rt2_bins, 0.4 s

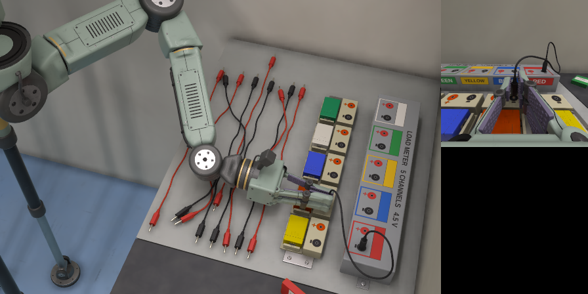R 836 -161 65, 95 -32 -8, -32 -95 0, 12. Base. Camera 621 -873 1084, 1 64 -77, 100 -2 -1

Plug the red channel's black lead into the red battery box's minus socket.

0 128 128 112 129 128 127 242 128 128 128
